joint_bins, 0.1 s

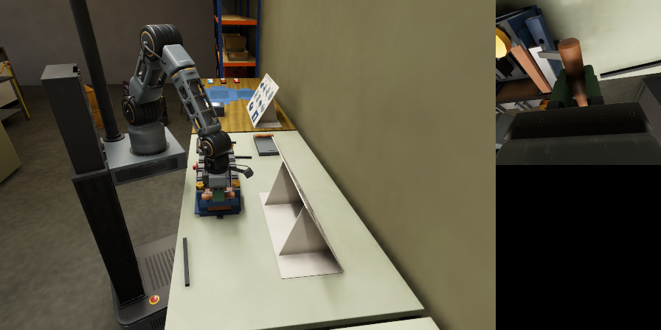R joints 71 32 114 -1 34 -48, 194 -391 142, -1 0 -100, -38 -92 0, 21. Torso joints 579. Base. Camera -77 -1053 682, 43 74 -51, 87 -49 2

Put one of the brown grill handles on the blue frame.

128 128 128 128 128 128 0 128 128 128 128
